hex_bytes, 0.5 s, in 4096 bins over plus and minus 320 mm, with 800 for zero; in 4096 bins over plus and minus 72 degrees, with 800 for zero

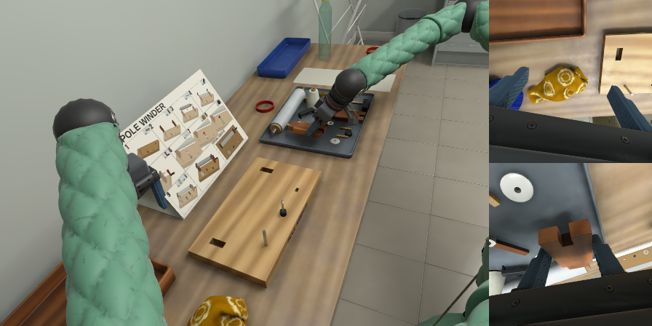R 148 667 961, -47 85 24, -59 -10 -80, 55. L -265 453 416, 0 100 0, 69 0 73, 110. Base. Camera 732, -9 63 77, 99 13 0

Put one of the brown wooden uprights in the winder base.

74E9BB76A6D19E5B4D970800800800800800800000800800800
